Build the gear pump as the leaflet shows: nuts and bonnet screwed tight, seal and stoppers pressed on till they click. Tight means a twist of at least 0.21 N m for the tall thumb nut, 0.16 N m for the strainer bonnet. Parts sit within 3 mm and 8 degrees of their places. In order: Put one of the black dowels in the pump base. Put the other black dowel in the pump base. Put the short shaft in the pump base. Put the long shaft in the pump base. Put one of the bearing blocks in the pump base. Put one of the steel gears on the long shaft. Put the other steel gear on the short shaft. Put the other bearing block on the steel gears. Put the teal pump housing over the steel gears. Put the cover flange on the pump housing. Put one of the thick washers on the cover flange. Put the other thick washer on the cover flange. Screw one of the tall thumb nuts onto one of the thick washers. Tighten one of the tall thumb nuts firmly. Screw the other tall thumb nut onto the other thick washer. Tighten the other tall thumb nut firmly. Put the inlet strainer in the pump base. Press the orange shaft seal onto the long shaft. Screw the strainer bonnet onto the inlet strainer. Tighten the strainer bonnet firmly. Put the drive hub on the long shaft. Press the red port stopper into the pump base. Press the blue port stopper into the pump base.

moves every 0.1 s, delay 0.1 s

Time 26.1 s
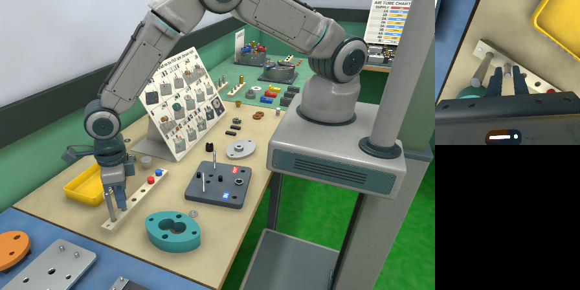C531 R440627389500600500474500597017e499507412

hold
hold
R501500501
hold
hold
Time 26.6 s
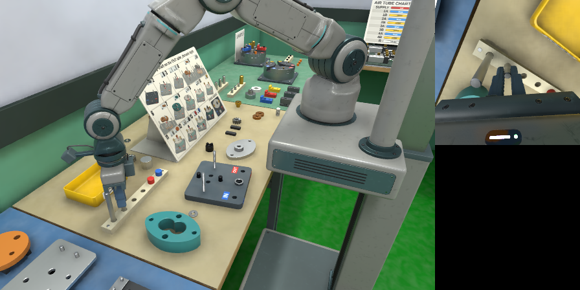C531 R440627390500600500474500597010e499507412

R500500500
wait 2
R500491500
R502482501
R513475507
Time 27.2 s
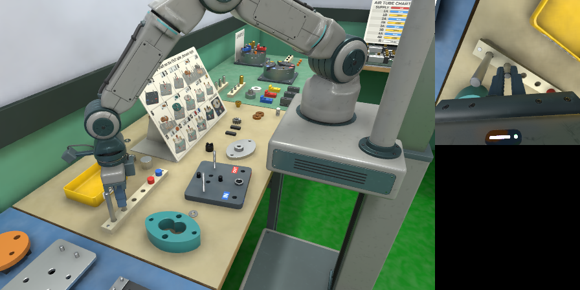C531 R440625390500600500474500597010e500505412

R525475514
R540482521e523463509
R551492527e524465510
R557498529e523468512
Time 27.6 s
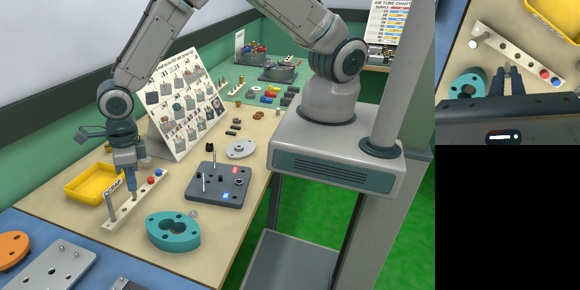C531 R455616397500600500474500597010e509490416

R557499530e522472514
R556498530e521474514
R555499530e520478514
R551502527e515483512
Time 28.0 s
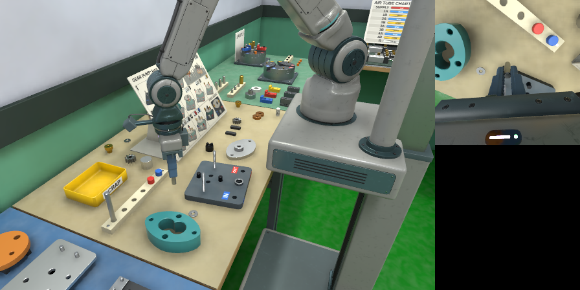C531 R476616408500600500474500597010e518479422

R544506523
R529510515
R515512507
R506508502
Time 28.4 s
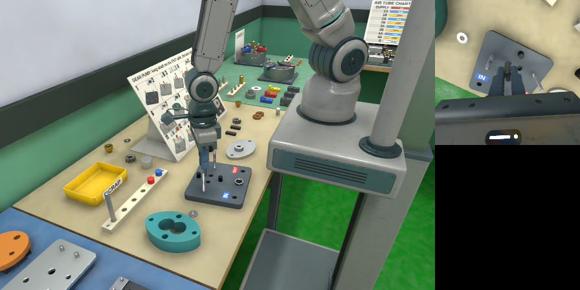C531 R492620417500600500474500597010e519478424

R502503501
hold
hold
hold
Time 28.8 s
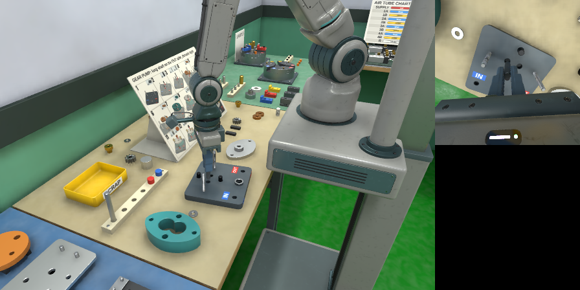C531 R493621417500600500474500597010e518478424

R500502500
R500504500
R500505500
R500505500
